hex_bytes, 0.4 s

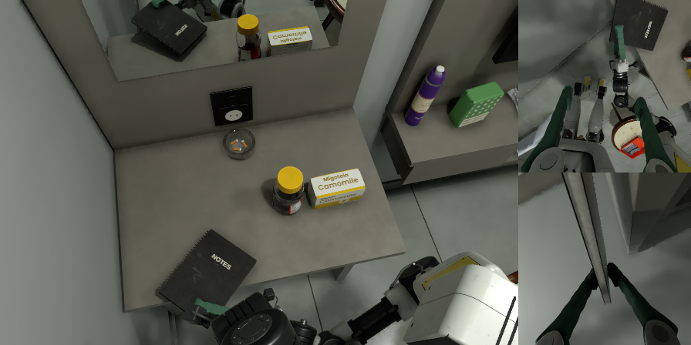R -148 1061 181, -95 -12 28, -16 98 -12, 12. L -11 809 65, 1 100 -1, 55 0 84, 124. Camera 1120, 0 89 46, 100 0 0

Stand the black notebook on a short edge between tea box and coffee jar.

8584AE4AAA02944A41FFF800800800800800800000
